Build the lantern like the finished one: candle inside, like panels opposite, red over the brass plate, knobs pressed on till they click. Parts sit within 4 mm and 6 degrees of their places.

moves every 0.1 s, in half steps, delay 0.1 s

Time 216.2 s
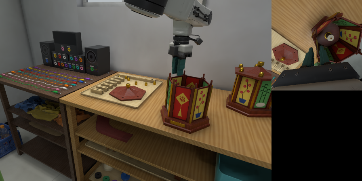C523 R548556434500600500548500412022e507488363

R456454534
R438484550500498500500
R424504562
R418514568
R416518568
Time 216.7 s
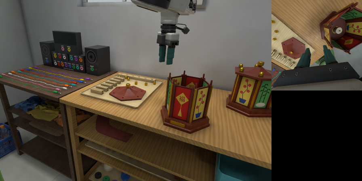C523 R533549446500600500549500413044e510485366

R418524566500498502500
R422536562e514542552
R428550558500498500500
R432560556
R434566554
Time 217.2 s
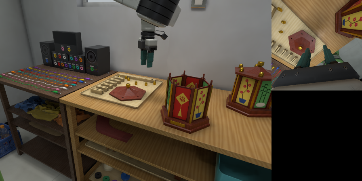C523 R513558462500600499550499413044e514493379

R434568554502498500500
R436566552
R438564550500498500500e490554560
R442560548e486552558
R454546536
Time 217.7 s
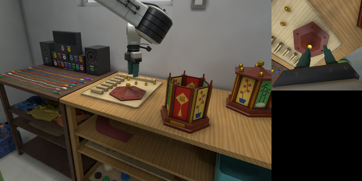C523 R496576477500600500551500414044e514507395

R470528522
R486512510
R496504504
hold
hold
hold
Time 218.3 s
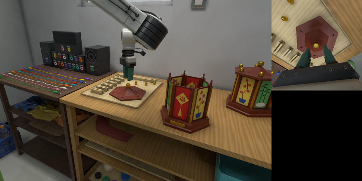C523 R491582481500600500551500414044e512513402

R500504502
R500512502
R500526502
R500536502
R498544502
R500544502
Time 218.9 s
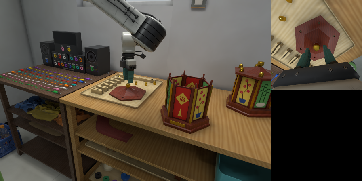C523 R491587482500600500551500414044e511514402

R500534500
R500520500500500500472
R500510500
hold
R500502500
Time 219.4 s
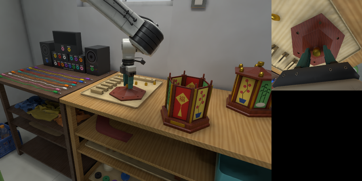C523 R491595482500600500551500414044e509517403

hold
hold
hold
hold
hold
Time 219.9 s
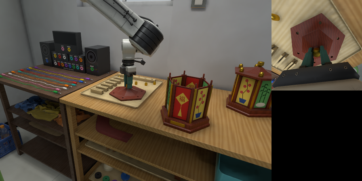C523 R491595482500600500551500414025e509517403

R500482500
R500462500
R500432500e514480494
R500406498e520470492
R508394490500498500500e526458488
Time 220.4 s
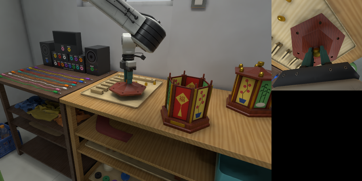C523 R491585482500600500551500414025e511515403

R518394482500494500500e528448480
R534402468500490500500e524444464
R546410456500488500500
R554414448500488500500
R556416446500486500500
